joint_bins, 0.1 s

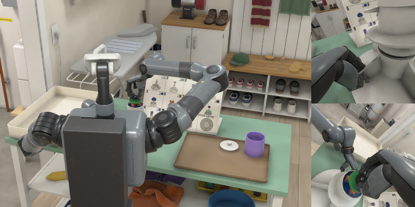R joints 104 67 -90 110 111 -45 -2, 570 -41 255, 1 -1 -100, 46 89 -1, 20, tips 16 29 123, 25 66 124, 6 65 124, -13 40 59. L joints 32 38 -39 102 53 -54 37, 598 39 39, -16 -44 -88, -94 34 0, 0, tips 17 -38 123, 24 -54 124, 6 -54 124, -13 -54 120. Torso joints 611. Base. Camera -1220 -272 1161, 88 7 -46, 8 -100 1

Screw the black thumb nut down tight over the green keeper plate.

140 128 113 137 101 129 183 13 128 127 129 128 129 128 128 128 128 128 128 128 128 128 128 128 128 128 128 0 128 128 128 128 128 128 128 128 128 128 128 128 127 128 128 128
